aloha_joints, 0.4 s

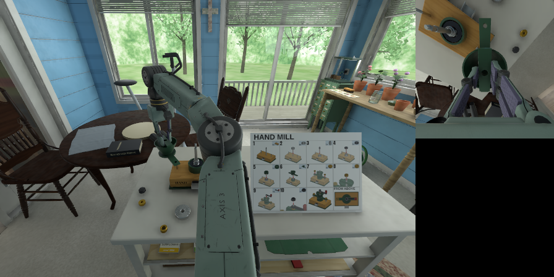R joints 3 114 -92 50 110 -104 7, 810 256 212, 0 -1 -100, -66 75 -1, 24. Torso joints 597. Base. Camera 246 11 552, 86 10 -50, 12 -99 0
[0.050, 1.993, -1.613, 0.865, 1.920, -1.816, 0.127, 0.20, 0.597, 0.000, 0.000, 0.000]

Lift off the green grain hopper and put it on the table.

[-0.047, 1.886, -1.697, 0.886, 1.897, -1.679, 0.487, 0.00, 0.596, 0.000, 0.000, 0.000]
